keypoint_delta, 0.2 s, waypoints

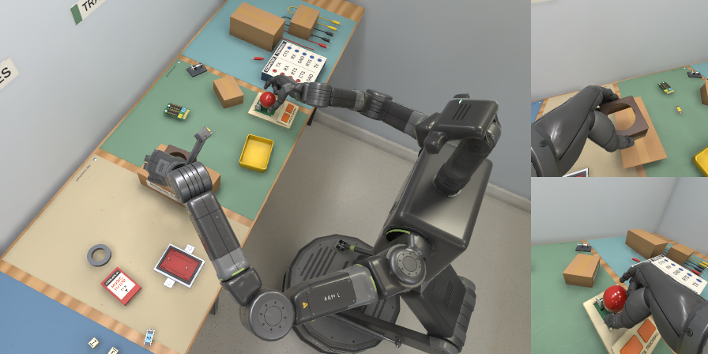R 130 980 896, -50 87 5, -22 -18 96, 49, tips 15 3 124, 15 91 126, 6 43 75, -10 40 67, -21 39 60. L -130 841 516, 18 87 47, 94 0 -35, 72, tips 15 -5 124, 21 -92 126, 4 -92 125, -12 -92 121, -27 -90 109. Base. Camera 1041, 10 86 50, 99 -12 0

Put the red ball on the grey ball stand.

R500509500500499505502501496t500500500i500500500m500500500l500500500 L500500500486500505514500495t504442481i499533496m500520497r501510500l500501500
